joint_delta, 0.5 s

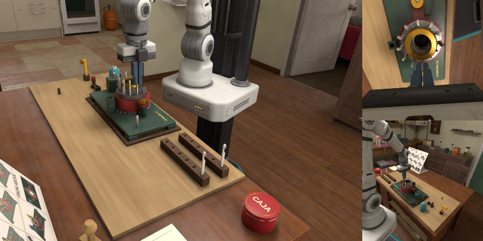R joints -7 5 126 0 49 113, 433 48 155, 0 0 -100, -96 26 0, 3. Torso joints 384. Camera 1035 734 527, -67 -55 -49, -65 75 5

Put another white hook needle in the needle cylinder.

R500510510500479501497
